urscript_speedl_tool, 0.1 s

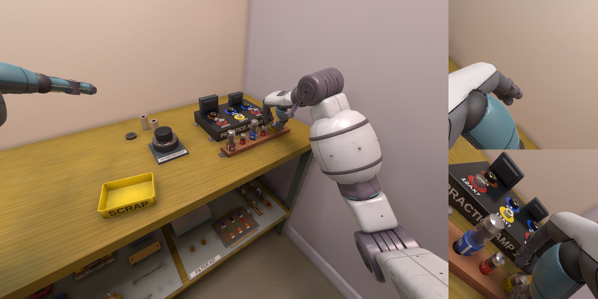R 193 354 629, 12 94 32, -55 -20 81, 29, tips 21 33 153, 34 82 155, 9 83 154. L -331 117 355, 17 34 92, 98 5 -20, 119, tips 21 13 152, 30 -130 154, 6 -130 154. Base. Head -14 38. Camera 415, 0 61 79, 100 0 0

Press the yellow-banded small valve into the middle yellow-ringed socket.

speedl(in_tool([0.009, -0.005, 0.009, 0.00, 0.00, 0.00]), a=5) # right
rq_move(211) # right
set_thumb([0.000, 0.000, 0.000]) # right
set_index([0.000, -0.022, 0.001]) # right
set_middle([0.000, -0.020, 0.000]) # right
speedl(in_tool([0.000, 0.000, 0.000, 0.00, 0.00, 0.00]), a=5) # left
rq_move(0) # left
set_thumb([0.000, 0.000, 0.000]) # left
set_index([0.000, 0.000, 0.000]) # left
set_middle([0.000, 0.000, 0.000]) # left
set_base([0.000, 0.000, 0.00])
set_head([0.00, 0.00])
